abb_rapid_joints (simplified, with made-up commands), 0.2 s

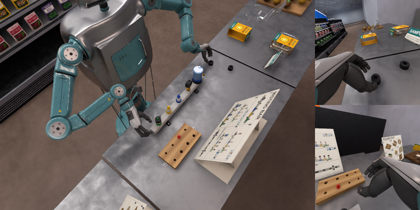R joints 48 55 -75 141 7 -96 138, 414 -201 171, 44 37 -82, 65 -76 0, 44, tips 15 17 125, 22 76 126, 4 77 126. L joints 13 63 -48 121 8 -102 165, 351 436 51, 47 12 -87, 25 -97 0, 44, tips 16 -17 125, 21 -77 125, 4 -76 126. Torso joints 400. Base. Camera 775 -449 1049, -39 35 -85, 76 64 -9
T_ROB_R: MoveAbsJ [48.4,55.2,-74.8,141.1,7.2,-95.6,138.3], v10, fine, tool0;
T_ROB_R: g_MoveTo 44.1;
T_ROB_R: Set_thumb [15.3,17.3,124.6];
T_ROB_R: Set_index [21.6,76.3,125.8];
T_ROB_R: Set_middle [3.6,76.6,125.5];
T_ROB_L: MoveAbsJ [12.9,62.8,-47.8,121.1,8.5,-102.1,165.5], v10, fine, tool0;
T_ROB_L: g_MoveTo 44.3;
T_ROB_L: Set_thumb [15.5,-16.9,124.6];
T_ROB_L: Set_index [21.0,-76.6,125.4];
T_ROB_L: Set_middle [4.5,-75.9,125.6];
Set_torso [399.9];
Set_base [0.0,0.0,0.0];

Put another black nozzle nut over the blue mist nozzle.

T_ROB_R: g_MoveTo 43.9;
T_ROB_R: Set_thumb [14.6,16.6,124.6];
T_ROB_R: Set_index [21.6,76.2,125.8];
T_ROB_R: Set_middle [3.7,76.4,125.5];
T_ROB_L: MoveAbsJ [13.2,61.8,-48.1,119.1,7.9,-101.0,164.9], v40, fine, tool0;
T_ROB_L: g_MoveTo 44.1;
T_ROB_L: Set_thumb [15.5,-17.1,124.6];
T_ROB_L: Set_index [21.1,-75.8,125.4];
T_ROB_L: Set_middle [4.5,-75.5,125.1];
